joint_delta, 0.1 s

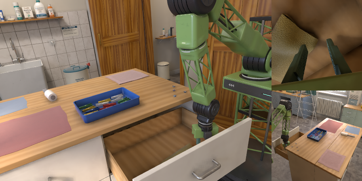R joints -7 57 142 0 -19 126, 551 65 643, 0 0 -100, -88 47 0, 45. Torso joints 618. Base. Camera 1146 567 1284, -42 -83 -37, -87 48 -10

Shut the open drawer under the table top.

R500459500504543494500 B500500500
